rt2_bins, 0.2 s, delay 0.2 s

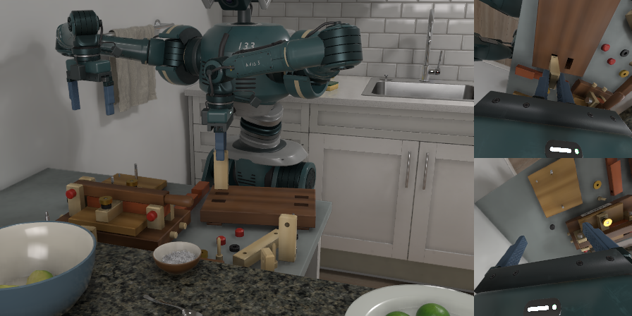R 419 -222 250, -1 0 -100, 0 100 0, 110. L 308 95 145, 0 0 -100, 92 39 0, 16. Base. Camera 1353 774 543, -81 -49 -31, -52 86 -1

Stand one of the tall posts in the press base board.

0 128 128 128 128 128 128 0 128 128 126 128 128 128 254 128 128 128
